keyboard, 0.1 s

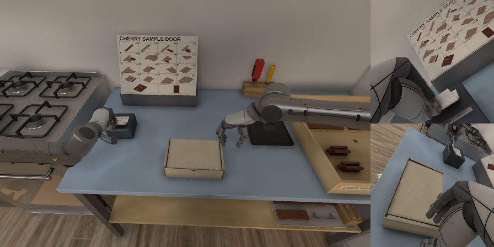R 176 532 432, 7 99 -10, -93 10 34, 37, tips 14 24 134, 25 77 136, 7 77 135, -11 79 131. L -314 553 563, -1 85 53, 1 53 -85, 0, tips 18 -44 134, 18 -56 135, 7 -47 73, -10 -44 64. Base. Camera 670, 0 70 71, 100 0 0

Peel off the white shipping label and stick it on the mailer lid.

R> x1 L> r9 w5 middle 0 0 -2
